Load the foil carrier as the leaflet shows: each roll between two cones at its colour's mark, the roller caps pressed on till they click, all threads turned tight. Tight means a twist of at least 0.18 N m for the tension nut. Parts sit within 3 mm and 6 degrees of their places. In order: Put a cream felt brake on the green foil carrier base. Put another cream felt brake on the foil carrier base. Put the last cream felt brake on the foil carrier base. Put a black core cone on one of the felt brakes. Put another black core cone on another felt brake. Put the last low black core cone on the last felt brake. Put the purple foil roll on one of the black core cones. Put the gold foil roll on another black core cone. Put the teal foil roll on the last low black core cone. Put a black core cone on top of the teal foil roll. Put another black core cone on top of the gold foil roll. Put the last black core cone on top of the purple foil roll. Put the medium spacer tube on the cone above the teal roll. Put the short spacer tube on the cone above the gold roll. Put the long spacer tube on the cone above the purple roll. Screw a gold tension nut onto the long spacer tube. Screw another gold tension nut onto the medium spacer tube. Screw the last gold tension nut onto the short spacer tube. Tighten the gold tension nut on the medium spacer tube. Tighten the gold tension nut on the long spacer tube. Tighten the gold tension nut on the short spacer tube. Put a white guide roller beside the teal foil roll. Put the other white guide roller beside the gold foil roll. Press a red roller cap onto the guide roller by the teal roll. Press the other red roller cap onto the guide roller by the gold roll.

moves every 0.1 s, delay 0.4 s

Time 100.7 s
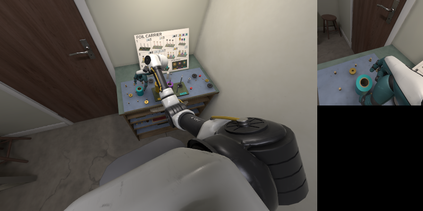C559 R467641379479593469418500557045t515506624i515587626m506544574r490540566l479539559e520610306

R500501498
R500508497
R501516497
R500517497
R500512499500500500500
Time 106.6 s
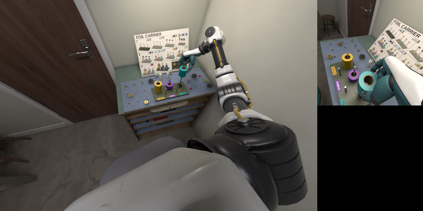C559 R539617393479593469418500557030t515516624i515577625m507545562r489543556l478542551e573589317

R499520498
R499524498
R500528498
R499528499
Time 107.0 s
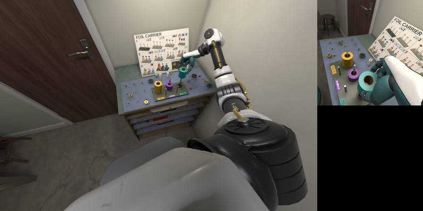C559 R539620393479592468418501557030t515516624i515577625m507545562r489543556l478542551e572589317

R500528498
R499525498
R500522498
R500517498
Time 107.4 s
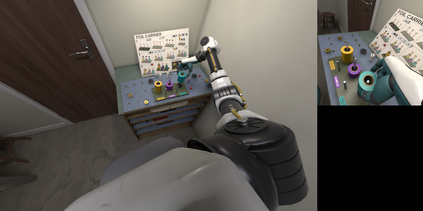C559 R539631393479593468418501557030t515516624i515577625m507545562r489543556l478542551e569592317

R499508499
R499501499
hold
hold
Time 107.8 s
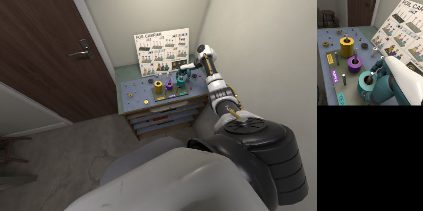C559 R539642393479592468418501557030t515516624i515577625m507545562r489543556l478542551e566595317

Rt501506499i500494499
R500496498t500499500i500499500
R500495498t500498500i500502500
R500493498t500496500i500504500
R499488498500502500500t500494500i500507500m500499503r500499502l500499501
R500482498500504500500m500499507r501497503l501498505
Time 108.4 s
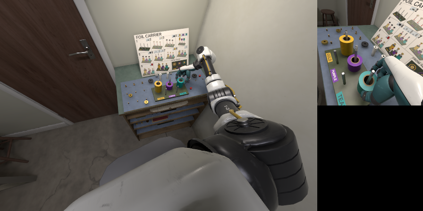C559 R539644393479593468418501557030t515516624i515577625m507545562r489543556l478542551e565595317

R502478498500510500500t500497500i500503500m500498507r500498506l500499504
R504476498500516500500m500499507r500499504l501498504
R508477498500519500500m500500505r500500503l501499504
R512480498500519501500r500500502l501499504
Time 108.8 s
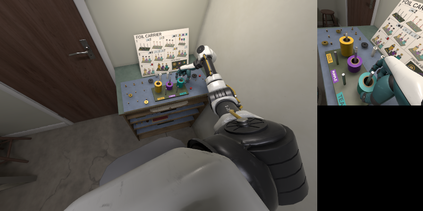C559 R539642393479593469418501558037t515511624i515582625m507545563r490542556l478542551e566595316

R517485498500519501500m500501502r500500502
R520491498500519500500r500500502
R522496498500519500500r500500502l500500501
R522500498500519500500r500500502
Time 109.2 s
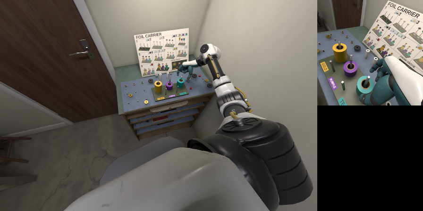C559 R541633393474593473431502572040t515508624i515585625m507543572r490540562l478539556e576595310

R522502498501519500500r500500502
R522503499501519500500
R521504499500519500500
R521506499500519500500
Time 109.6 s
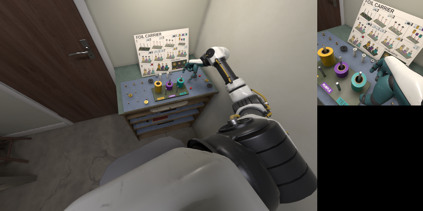C559 R549629393467593481453501588041t515508624i515585625m507544574r490540564l479539559e590590302

R521507498500519500500
R520507498500519500500
R520507499500519500500
R520507499500520500500
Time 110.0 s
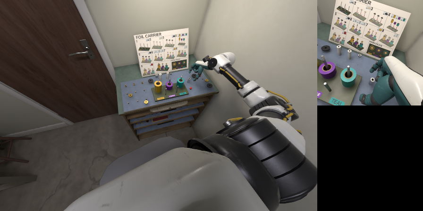C559 R558631393463593491479501598041t515508624i515585625m507544574r490540566l478539559e600583295

R520507499501520500500
R519508498501519500500
R519509498500519500500
R519509498500520500500
